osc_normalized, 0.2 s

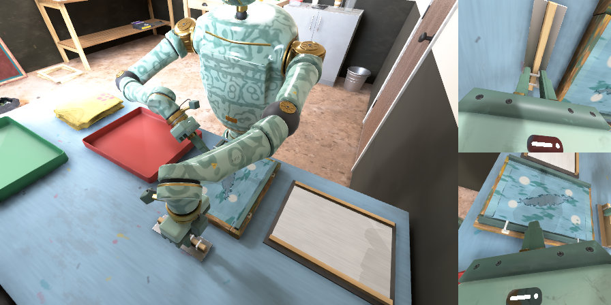R 445 67 865, 0 77 -64, 87 31 37, 0. L 693 195 836, 0 0 -100, -100 0 0, 20. Base. Camera 861 386 1349, -64 -35 -68, -51 86 3

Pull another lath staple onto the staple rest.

[0.000, 0.000, 0.000, 0.000, 0.000, 0.000, 1.00, 0.000, 0.000, 0.021, 0.003, -0.005, -0.001, 0.41, 0.000, 0.000, 0.000]
